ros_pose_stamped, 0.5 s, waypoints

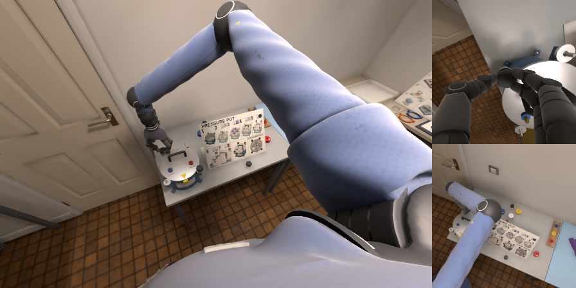R 764 85 166, 0 1 -100, -35 -94 -1, 24, tips 0 -23 175, 15 23 177, -15 23 177. Base. Head -19 50. Camera 132 -28 899, 60 -21 -77, -33 -95 0
pose: {position: {x: 0.7642, y: 0.0849, z: 0.1656}, orientation: {x: -0.984, y: 0.178, z: 0.000, w: 0.004}}
gripper: {position: 0.0236}
thumb: {thumb_x: 0.0000, thumb_y: -0.0228, thumb_z: 0.1752}
index: {index_x: 0.0152, index_y: 0.0234, index_z: 0.1774}
middle: {middle_x: -0.0152, middle_y: 0.0232, middle_z: 0.1771}
base: {forward: 0.0000, left: 0.0000, turn_left: 0.000}
head: {pan: -0.331, tilt: 0.878}

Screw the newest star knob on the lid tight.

pose: {position: {x: 0.7646, y: 0.0835, z: 0.1663}, orientation: {x: -0.765, y: 0.644, z: 0.000, w: 0.004}}
gripper: {position: 0.0084}
thumb: {thumb_x: 0.0000, thumb_y: 0.0040, thumb_z: 0.1633}
index: {index_x: 0.0152, index_y: 0.0000, index_z: 0.1693}
middle: {middle_x: -0.0152, middle_y: 0.0027, middle_z: 0.1700}
head: {pan: -0.330, tilt: 0.878}
